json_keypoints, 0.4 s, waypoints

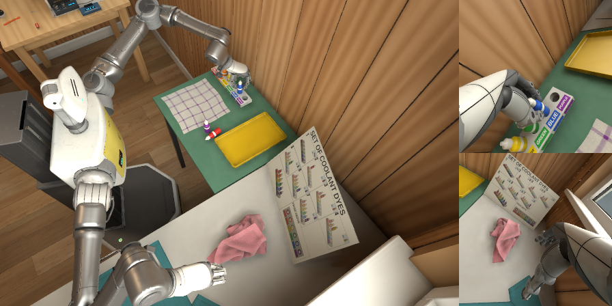R 377 -560 233, 0 0 -100, 100 0 0, 104, tips 9 -10 133, 25 112 135, 7 113 135, -11 113 131. L 697 245 72, 0 0 -100, -100 9 0, 18, tips 16 -32 134, 26 -66 136, 7 -67 135, -11 -46 60. Base. Camera 444 -666 1154, 10 46 -88, 98 -22 0
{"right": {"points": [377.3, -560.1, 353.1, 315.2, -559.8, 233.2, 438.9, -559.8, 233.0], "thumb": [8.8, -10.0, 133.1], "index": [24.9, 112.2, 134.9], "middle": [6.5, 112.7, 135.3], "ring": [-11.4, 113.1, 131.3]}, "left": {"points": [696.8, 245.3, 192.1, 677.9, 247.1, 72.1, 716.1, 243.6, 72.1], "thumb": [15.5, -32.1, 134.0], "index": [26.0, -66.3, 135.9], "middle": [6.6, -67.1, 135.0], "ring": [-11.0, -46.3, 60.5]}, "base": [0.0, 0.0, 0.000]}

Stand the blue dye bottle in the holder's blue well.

{"right": {"points": [377.1, -560.0, 353.1, 315.1, -559.9, 233.2, 438.8, -559.9, 233.1]}, "left": {"points": [697.1, 245.7, 175.4, 685.0, 246.8, 55.3, 709.6, 244.5, 55.4], "thumb": [15.5, -33.1, 134.0], "index": [26.0, -65.8, 135.9], "ring": [-11.0, -45.8, 60.4]}}
